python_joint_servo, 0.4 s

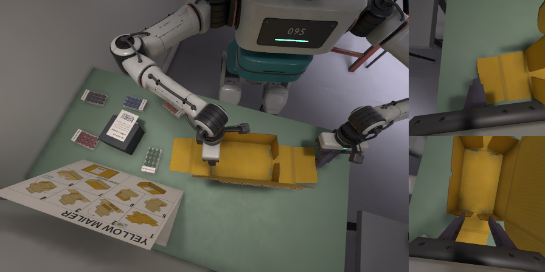R joints 94 49 -89 104 94 -89 -34, 459 -211 832, 2 6 -100, 100 -1 2, 70. L joints 82 47 -86 117 70 -87 68, 458 189 778, 25 2 -97, -2 -100 -3, 0. Torso joints 234. Base. Camera 642 -226 1501, -34 -3 -94, -8 100 0
right.servo_j([1.633, 0.854, -1.556, 1.814, 1.645, -1.561, -0.595])
right.gripper.move(0.070)
left.servo_j([1.423, 0.827, -1.500, 2.041, 1.225, -1.517, 1.195])
left.gripper.move(0.000)
torso.move(0.234)
base.move(0.000, 0.000, 0.000)

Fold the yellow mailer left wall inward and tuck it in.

right.servo_j([1.589, 0.850, -1.584, 1.799, 1.624, -1.528, -0.615])
right.gripper.move(0.072)
left.servo_j([1.462, 0.708, -1.462, 1.985, 1.298, -1.569, 1.258])
torso.move(0.238)
